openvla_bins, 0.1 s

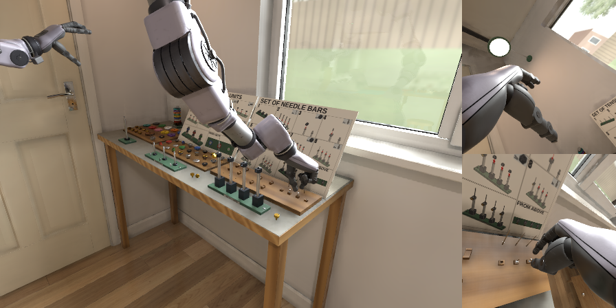R 211 101 814, 3 92 39, 97 -12 21, 1, tips 15 34 125, 21 58 126, 5 44 74, -11 40 66, -27 38 59. L -530 -380 940, 48 7 87, -33 94 10, 96, tips 15 12 123, 26 -105 124, 5 -106 125, -16 -106 122, -40 -102 103. Base. Camera 434, 1 -94 -35

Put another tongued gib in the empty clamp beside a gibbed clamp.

128 130 129 128 128 128 5 128 128 128 128 128 128 128 128 128 128 128 128 128 128 128 128 128 128 128 128 128 255 128 128 128 128 128 128 128 128 128 128 128 128 128 128 128 128 128 128
